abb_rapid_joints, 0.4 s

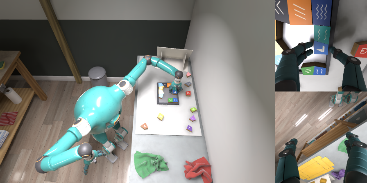R joints 155 106 -88 118 126 -115 -39, 333 -341 260, 0 0 -100, 0 100 0, 126, tips 0 -75 146, 12 74 147, -12 74 147. L joints 130 121 -111 96 -79 85 33, 373 586 45, 0 0 -100, 82 57 0, 43, tips 0 31 145, 12 -30 147, -12 -30 146. Torso joints 390. Base. Camera 756 -408 1412, -39 46 -80, 78 62 -2
T_ROB_R: MoveAbsJ [155.3,106.0,-88.3,117.9,126.3,-114.7,-39.4], vmax, fine, tool0;
T_ROB_R: g_MoveTo 126.1;
T_ROB_R: Set_thumb [0.0,-74.9,145.6];
T_ROB_R: Set_index [11.5,73.7,146.7];
T_ROB_R: Set_middle [-11.5,73.6,146.7];
T_ROB_L: MoveAbsJ [129.8,121.3,-110.9,96.4,-78.9,84.6,33.4], vmax, fine, tool0;
T_ROB_L: g_MoveTo 43.4;
T_ROB_L: Set_thumb [0.0,30.9,145.3];
T_ROB_L: Set_index [11.5,-29.6,146.6];
T_ROB_L: Set_middle [-11.5,-29.5,146.4];
Set_torso [390.4];
Set_base [0.0,0.0,0.0];

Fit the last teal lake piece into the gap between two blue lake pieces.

T_ROB_R: MoveAbsJ [155.3,105.9,-88.3,117.9,126.3,-114.7,-39.3], vmax, fine, tool0;
T_ROB_L: MoveAbsJ [130.0,122.9,-105.1,90.4,-78.9,91.9,20.3], vmax, fine, tool0;
T_ROB_L: g_MoveTo 47.0;
T_ROB_L: Set_thumb [0.0,34.0,145.3];
T_ROB_L: Set_index [11.5,-32.7,146.6];
T_ROB_L: Set_middle [-11.5,-32.6,146.4];
Set_base [0.1,0.0,0.0];
